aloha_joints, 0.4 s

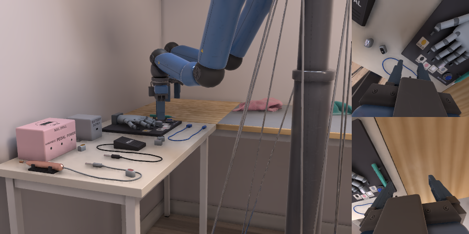R joints 14 21 81 0 -102 -14, 549 -330 102, 0 0 -100, 0 -100 0, 94. L joints -33 13 89 0 -101 67, 448 -21 82, 1 -1 -100, 56 -83 1, 40. Torso joints 758. Base. Camera -258 1288 387, 43 -88 -21, -90 -44 0
[-0.572, 0.225, 1.552, 0.001, -1.766, 1.168, 0.43, 0.240, 0.367, 1.408, 0.000, -1.776, -0.240, 1.00, 0.758, 0.000, 0.000, 0.000]

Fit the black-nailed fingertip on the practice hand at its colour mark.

[-0.469, 0.030, 1.735, 0.002, -1.767, 1.417, 0.43, 0.240, 0.368, 1.406, 0.000, -1.775, -0.240, 1.00, 0.758, 0.000, 0.000, 0.000]
